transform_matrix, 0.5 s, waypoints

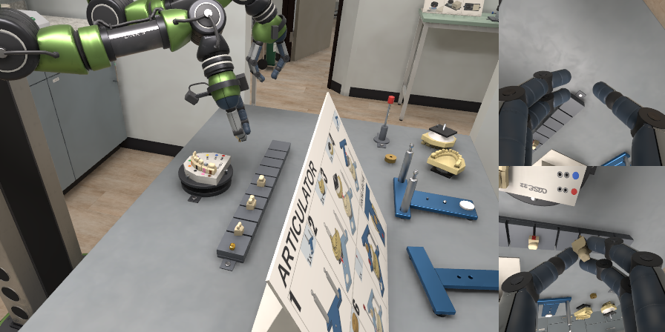R 556 68 118, 23 26 -94, -37 91 17, 4, tips 0 -13 145, 12 14 147, -12 4 145. L 547 327 164, 0 0 -100, 81 58 0, 23, tips 0 21 145, 12 -20 147, -12 -19 147. Base. Camera 773 -628 500, -23 81 -54, 96 28 2
right matrix: -0.899 -0.374 0.228 0.556 -0.313 0.912 0.265 0.068 -0.307 0.167 -0.937 0.118; gripper: 0.004; thumb: 0.000 -0.013 0.145; index: 0.012 0.014 0.147; middle: -0.012 0.004 0.145
left matrix: -0.580 0.815 0.000 0.547 0.815 0.580 -0.003 0.327 -0.003 -0.001 -1.000 0.164; gripper: 0.023; thumb: 0.000 0.021 0.145; index: 0.012 -0.020 0.147; middle: -0.012 -0.019 0.147
base: 0.000 0.000 0.000

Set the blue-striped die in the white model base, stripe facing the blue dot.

right matrix: -0.949 0.041 0.314 0.515 0.092 0.985 0.148 0.048 -0.303 0.170 -0.938 0.114; gripper: 0.000; thumb: 0.000 -0.009 0.144; index: 0.012 0.008 0.145; middle: -0.012 0.003 0.145
left matrix: -0.580 0.815 0.001 0.547 0.815 0.580 -0.003 0.327 -0.003 -0.001 -1.000 0.164; thumb: 0.000 0.020 0.146; middle: -0.012 -0.020 0.147
